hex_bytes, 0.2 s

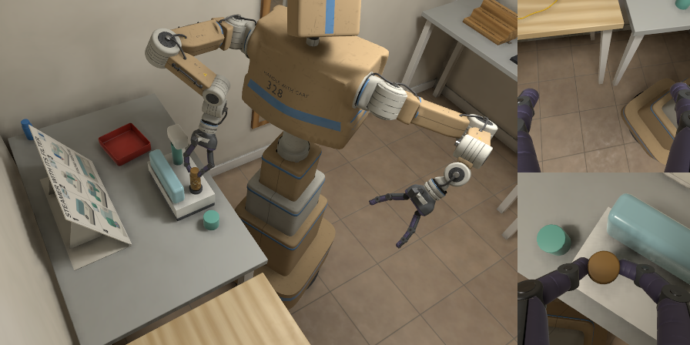R -130 1152 961, -25 84 -47, -88 1 48, 23, tips 0 -20 145, 0 19 145. L 453 1050 716, -65 73 -21, -39 -9 92, 126, tips 0 75 146, 0 -74 147. Base. Camera 1320, 6 76 64, 100 -7 0

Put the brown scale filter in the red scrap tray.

9378246077A380886AEEF800800800800800800800800800800800800000800800800800800800800800800
